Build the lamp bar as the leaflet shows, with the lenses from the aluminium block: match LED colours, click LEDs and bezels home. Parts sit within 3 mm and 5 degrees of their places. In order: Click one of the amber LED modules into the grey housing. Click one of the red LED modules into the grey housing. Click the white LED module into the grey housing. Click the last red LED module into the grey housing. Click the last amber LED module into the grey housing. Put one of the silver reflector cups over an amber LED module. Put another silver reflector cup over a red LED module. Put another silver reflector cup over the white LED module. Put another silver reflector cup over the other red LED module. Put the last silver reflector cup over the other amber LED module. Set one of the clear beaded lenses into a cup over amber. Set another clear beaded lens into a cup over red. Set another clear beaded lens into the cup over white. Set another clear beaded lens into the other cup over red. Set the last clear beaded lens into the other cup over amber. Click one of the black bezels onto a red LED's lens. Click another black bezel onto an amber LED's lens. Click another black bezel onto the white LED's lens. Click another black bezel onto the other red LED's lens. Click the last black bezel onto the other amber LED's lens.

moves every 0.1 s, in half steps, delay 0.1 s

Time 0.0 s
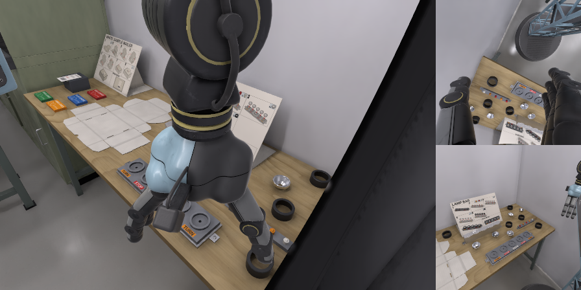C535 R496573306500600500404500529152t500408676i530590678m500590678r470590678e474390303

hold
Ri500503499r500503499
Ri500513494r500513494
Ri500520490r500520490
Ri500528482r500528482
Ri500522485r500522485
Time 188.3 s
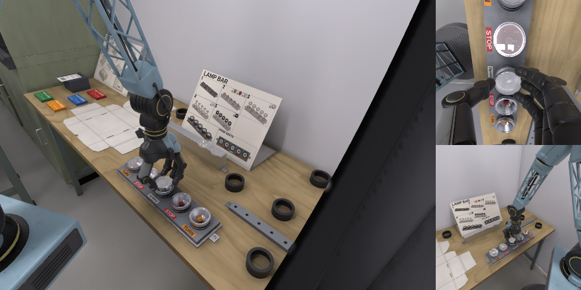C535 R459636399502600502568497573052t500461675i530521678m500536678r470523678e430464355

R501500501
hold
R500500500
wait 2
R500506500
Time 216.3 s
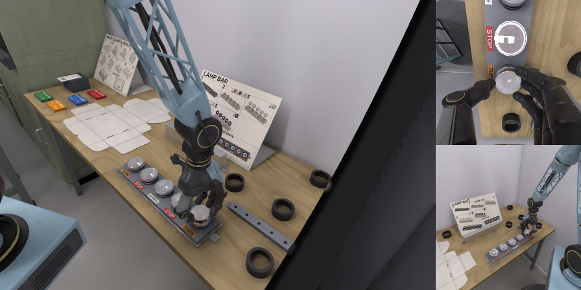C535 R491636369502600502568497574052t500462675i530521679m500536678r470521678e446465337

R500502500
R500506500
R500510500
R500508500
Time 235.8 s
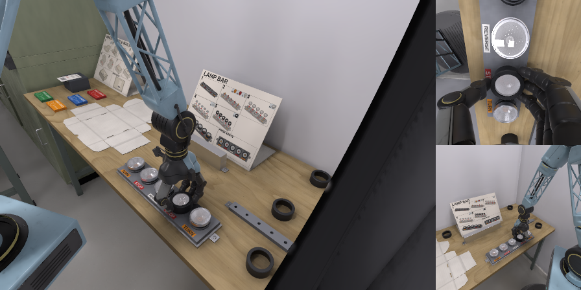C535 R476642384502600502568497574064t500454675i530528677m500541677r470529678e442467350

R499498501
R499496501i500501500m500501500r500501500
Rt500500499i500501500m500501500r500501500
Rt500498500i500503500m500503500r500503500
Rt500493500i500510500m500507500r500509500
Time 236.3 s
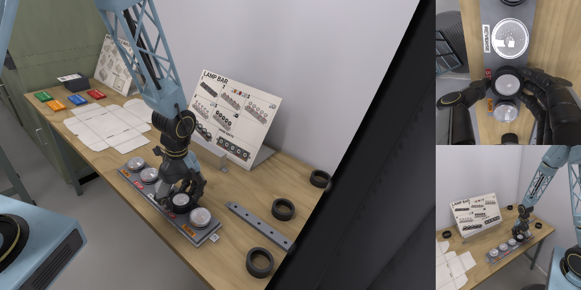C535 R475641385502600502568497574068t500452675i530530678m500543677r470531678e442466350

R500498500t500489500i500516500m500510500r500518499
Rt500488500i500521500m500512500r500523499
Rt500489500i500519500m500511500
Rt500494500r500510500
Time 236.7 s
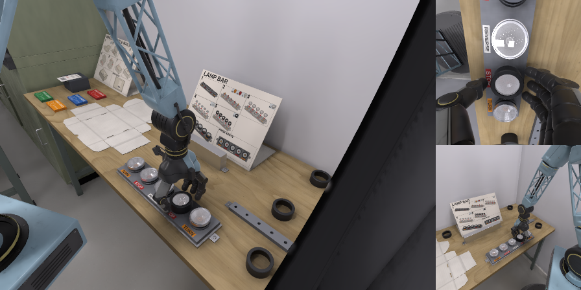C535 R475641385502600502568497574089t500442675i530547678m500554677r470550678e442466350

R500498500t500498501m500502501
R500482500t500501501
R503466497t500502500m500498500
R515450487t500503500m500498500
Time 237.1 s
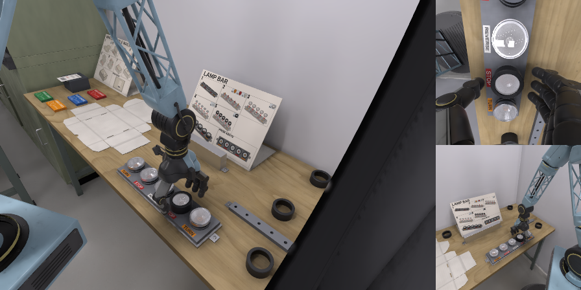C535 R476639385502600502568497574097t500438676i530556678m500558678r470556678e439464347

R534448474t500503500
R559464457
R577484441
R588500432
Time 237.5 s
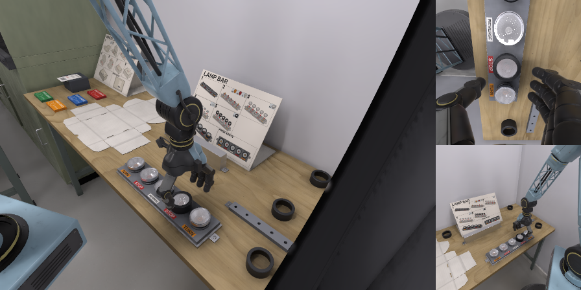C535 R484630378502600502567497574093t500441676i530556678m500557678r470556678e438462339

R591504429
R589506428
R592506428
R592506428e550518462
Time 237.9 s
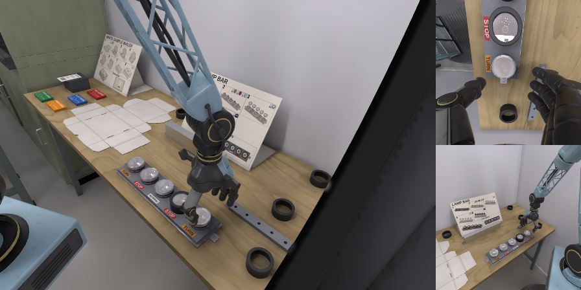C535 R502631364501600502567498574092t500441676i530556678m500557678r470556678e448465332

R592506428
R588508429
R587510434
R577518441
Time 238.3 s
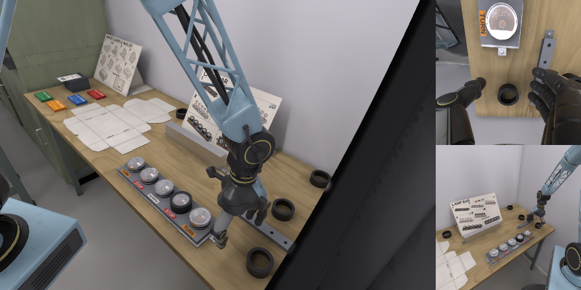C535 R520632349501600502567498574092t500441676i530556678m500556678r470556678e458469324

R563528450
R538534470
R517532488
R501520499
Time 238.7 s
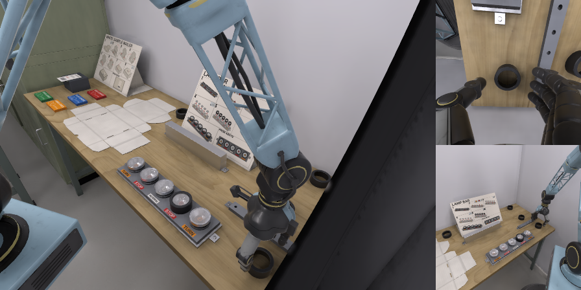C535 R531638340501600502567498574092t500441676i530556678m500556678r470556678e467475321

R500506500
hold
hold
hold
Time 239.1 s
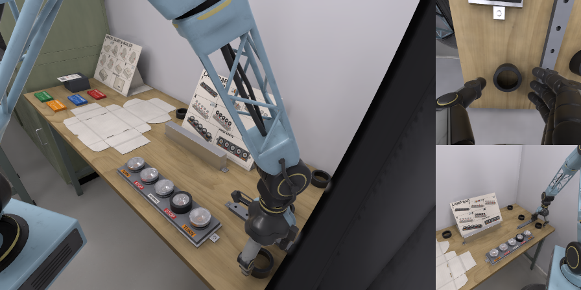C535 R532640340502600502567498574092t500441676i530556678m500556678r470556678e468475322

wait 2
R501508499t500503500i500496500m500496500r500496500
R501518499t500504500i500495500m500495500r500495500
R501526499i500495500m500495500r500495500
R501528499t500503500i500495500m500495500r500495500
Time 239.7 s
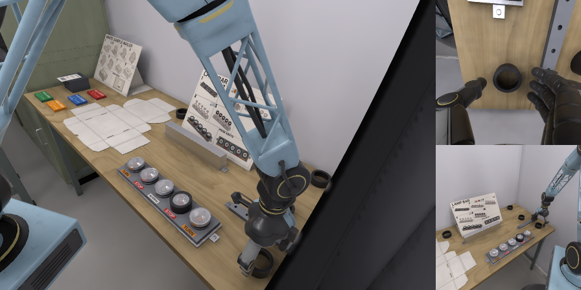C535 R532643340501600502568498574086t500444676i530552678m500553678r470552678e470477322

R500524500t500504500i500495500m500495500r500495500
R500518500t500505500i500495500m500495500r500495500
R500510500i500495500m500495500r500495500
Rt500505500i500495500m500495500r500495500
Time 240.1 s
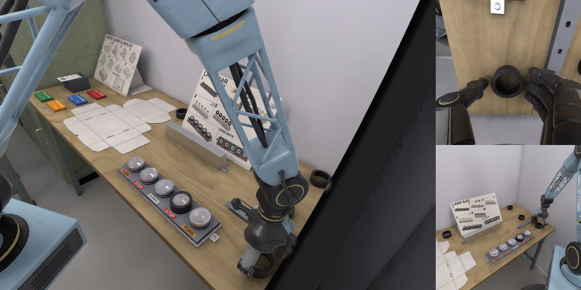C535 R532647340501600502568498574076t500448676i530547678m500547678r470547678e473479323

Rt500505500i500495500m500495500r500495500
Rt500505500i500495500m500495500r500495500
Rt500505500i500495500m500495500r500495500
Rt500500499i500495500m500499500r500495500
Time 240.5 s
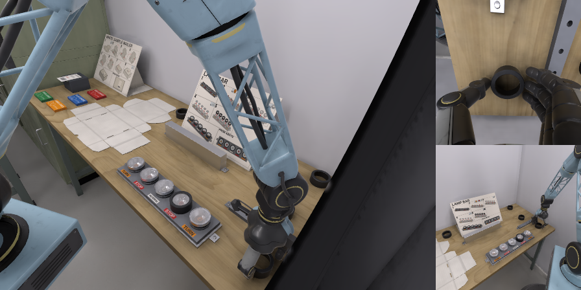C535 R532647340502600502567498574068t500452676i530542678m500543678r470542678e473479323

Ri500495500r500495500
Rt500499500i500495500r500495500
Ri500495500r500495500
Ri500495500r500495500
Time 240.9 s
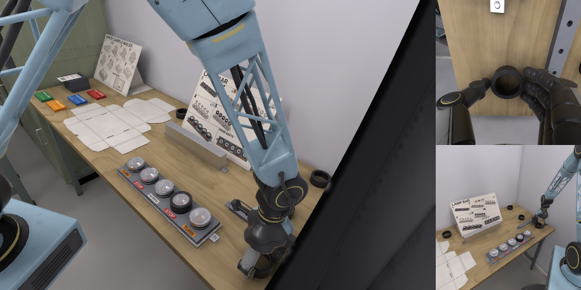C535 R532647340502600502567497574069t500451676i530536678m500543678r470537678e473479323

Ri500495500r500495500
Ri500495500r500495500
Ri500495500r500495500
Ri500495500r500495500
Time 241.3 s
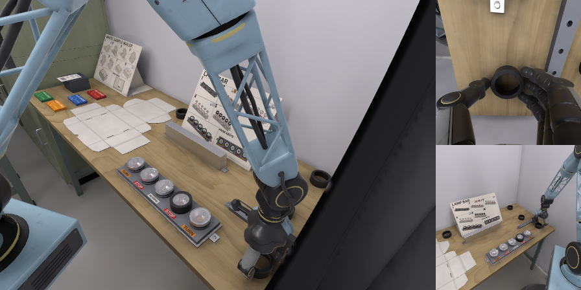C535 R532647340502600502567498574069t500451676i530531678m500543678r470532678e473479323

Ri500495500r500501500
Ri500501500r500499500
Rt500510499i500497499m500495499r500496499
Rt500519497i500492498m500491499r500490498
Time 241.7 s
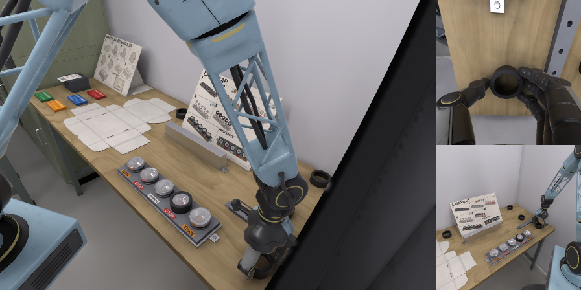C535 R532647340502600502567498574069t500450676i530529678m500543678r470531678e473479323

Rt500526495i500488497m500487498r500487497
Rt500524495i500488496
Rt500525495i500487496m500486498r500486496
hold
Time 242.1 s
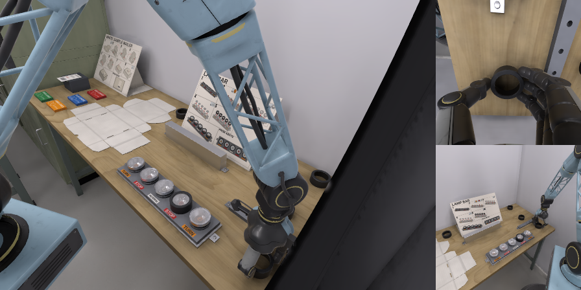C535 R532647340502600502567498574064t500453676i530527678m500541678r470530678e473479323

hold
R500482500
R496462504
R476446516
R455444532
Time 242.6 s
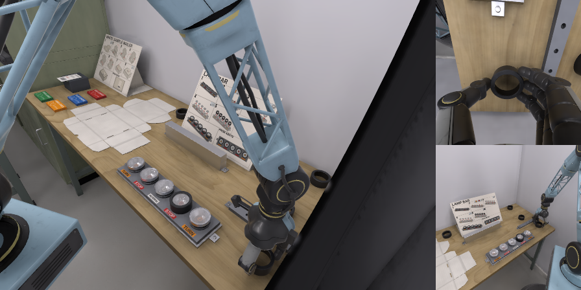C535 R530640341502600502568497574064t500453676i530527678m500541678r470530678e467475323

R433452549
R420460559
R409470565
R408472566
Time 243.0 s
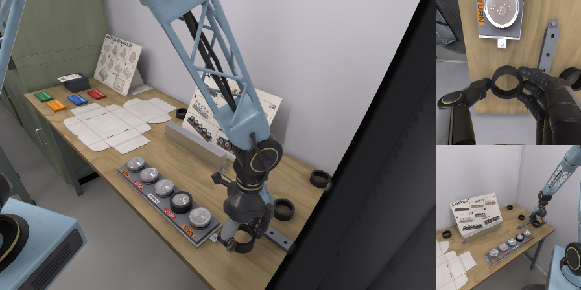C535 R513631354502600502568497574064t500453676i530527678m500541678r470530678e454467328

R406476568
R409480565
R417494559
R430508549
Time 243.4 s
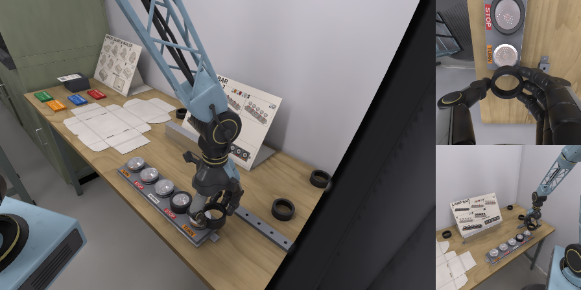C535 R497628366502600502568497574064t500453676i530527678m500541678r470530678e441462333

R457522530
R480528514
R497522503
hold
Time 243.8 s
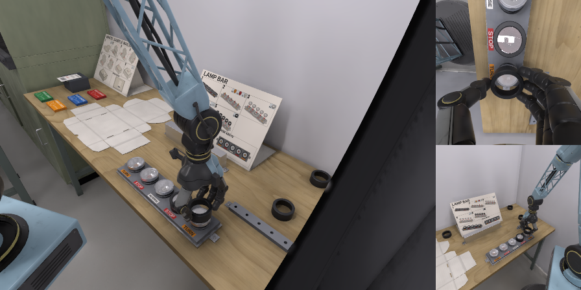C535 R491633370502600502568498574064t500453676i530527678m500541678r470530678e443463337

hold
hold
hold
hold
hold
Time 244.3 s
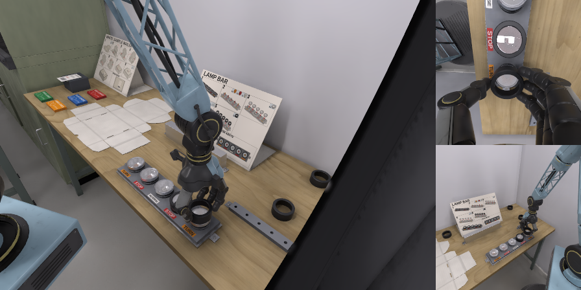C535 R491633370502600502568497574064t500453676i530527678m500541678r470530678e443463337

R500504500
R501508501
R500514503
R499518501
R499524499e523512505
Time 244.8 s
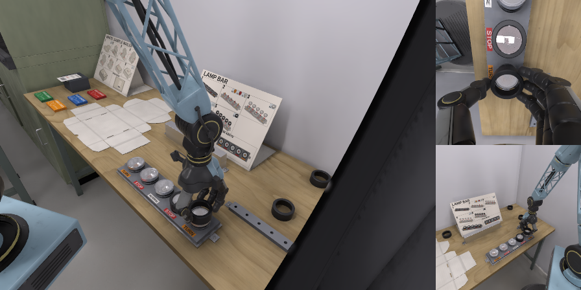C535 R491635370502600502568497574064t500453676i530527678m500541678r470530678e445465338

R500524500e524512507
R500524500e523512508
R500522500
R499522499
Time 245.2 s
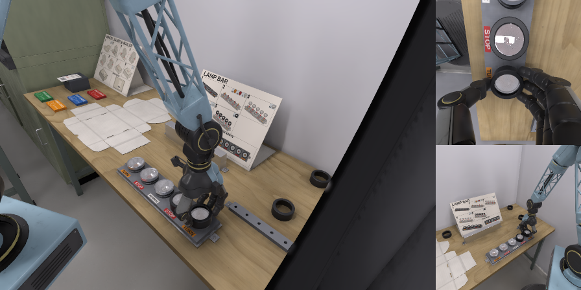C535 R491640370502600502567498574064t500453676i530527678m500541678r470530678e450467340

R500520500
R500518500
R500522500
R500522500
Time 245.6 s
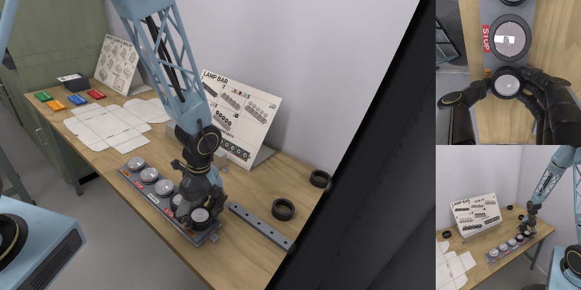C535 R491642370502600502568497574064t500453675i530527677m500540678r470529677e451468341

hold
hold
R500514500t500513498i500494499m500494499r500493499
R500506500t500501500i500500501m500500501r500500501
R500502500t500499500i500501500m500501500r500501500
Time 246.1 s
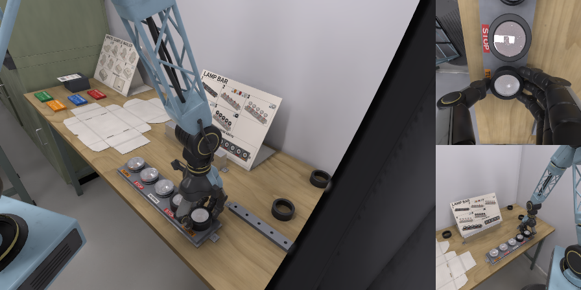C535 R491642370502600502568497574065t500452675i530527677m500540678r470529677e451468341

R499498499
Rt500499500i500501499m500501499r500501499
R500496500i500501500m500501500r500501500
Rt500496500i500505500m500505500r500505500
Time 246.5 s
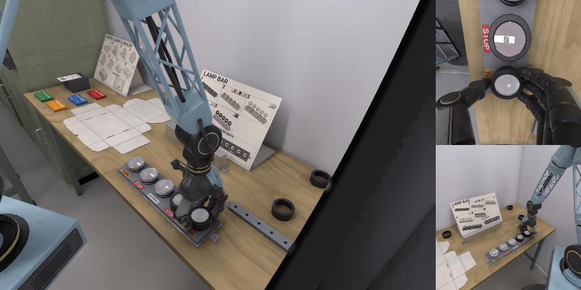C535 R491642370502600502568497574069t500451675i530529677m500543678r470531678e450468341

Rt500491500i500514500m500508500r500514500
Rt500488500i500521500m500511500r500519500
Rt500488500i500523500m500511500r500520500
Rm500508500r500514500
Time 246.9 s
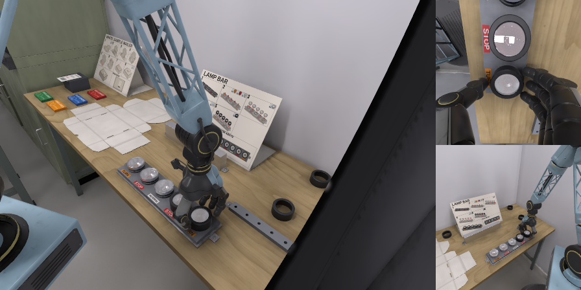C535 R491641370502600502568497574086t500442675i530544678m500551678r470545678e450467340

Rt500497500i500509500m500504500
hold
R500490500t500502500
R500474500t500503500
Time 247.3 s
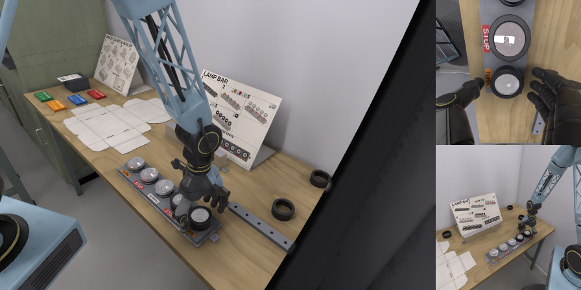C535 R491641370502600502568497574096t500437675i530556678m500556678r470556678e450467340

R511456503
R528446505t500503500
R558456512
R582476519
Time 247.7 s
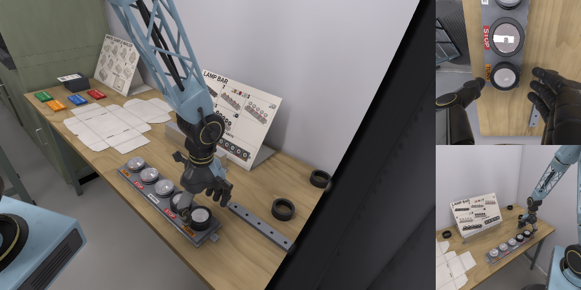C535 R495632371502600502568497574093t500440675i530556678m500556678r470556678e445464336

R599496524
R606504525
R608506524
R609506525
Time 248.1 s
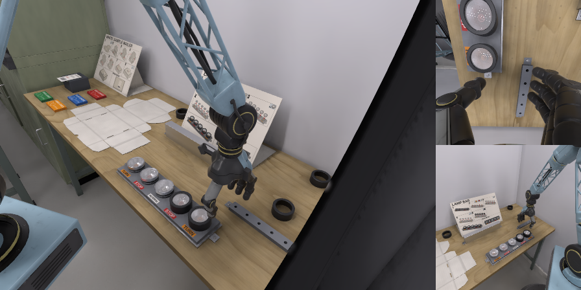C535 R515631375501600502568498574093t500441675i530556678m500556678r470556678e456470338

R609506525
R609506525
R605506524
R604510523
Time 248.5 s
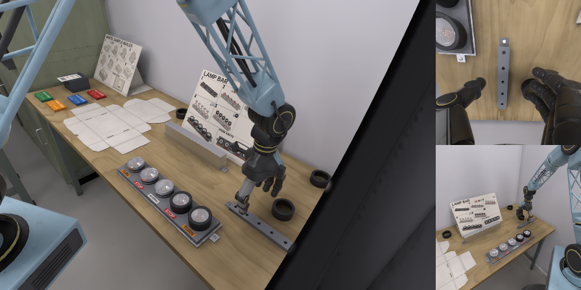C535 R537632380501600502567498574093t500441675i530556678m500556678r470556678e469480341

R592518520
R578528517
R551534513
R524532507e525528502
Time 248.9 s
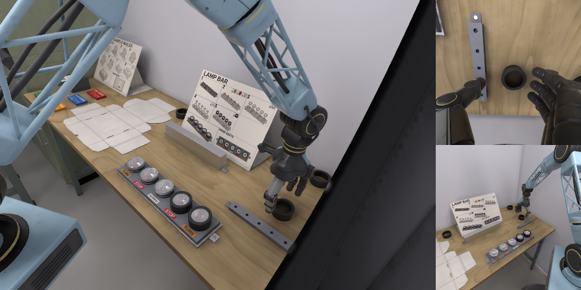C535 R555636384501600502567498574093t500441675i530556678m500556678r470556678e480490344

R504522501e513512498
hold
hold
R500500500
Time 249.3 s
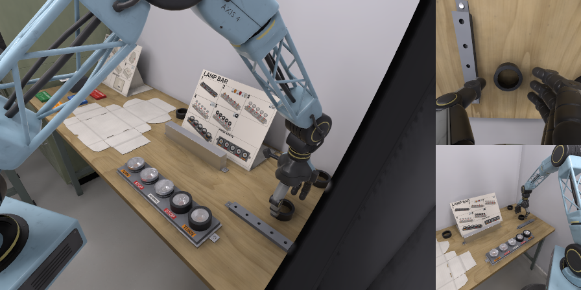C535 R557640384501600502567498574093t500441675i530556678m500556678r470556678e481492344

hold
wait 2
R500508500t500503500i500497500m500497500r500497500
R501518501t500505500i500494500m500495500r500495500
R501526501m500495500r500495500
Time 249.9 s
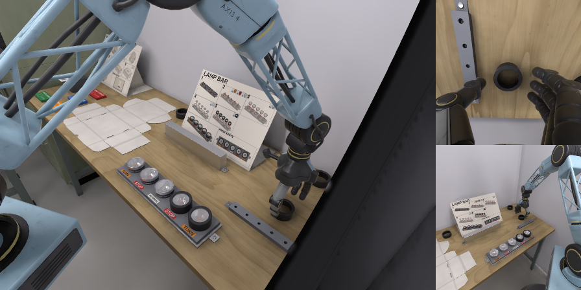C535 R557641384502600502567497574091t500442675i530555678m500556678r470555678e482493345

R501526501t500505500i500494500m500495500r500495500
R500522500t500505500i500495500m500495500r500495500
R500518500t500505500i500495500m500495500r500495500
R500510500t500505500i500495500m500495500r500495500
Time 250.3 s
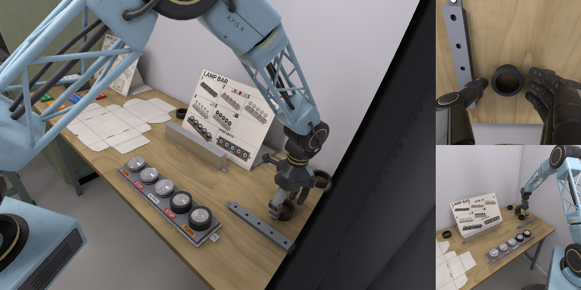C535 R557646385501600502567498574079t500447675i530548678m500550678r470549678e484495346

Rt500505500i500495500m500495500r500495500
Rt500505500i500495500m500495500r500495500
Rt500505500i500495500m500495500r500495500
Rt500505500i500495500m500495500r500495500
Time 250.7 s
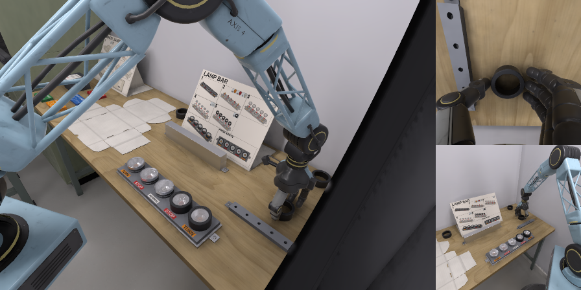C535 R557647385502600502567497574069t500452675i530543678m500544678r470543678e484495346

Rt500499500i500495500m500500501r500495500
Rt500499500i500495500m500501500r500495500
Ri500496500r500495500
Ri500495500r500495500
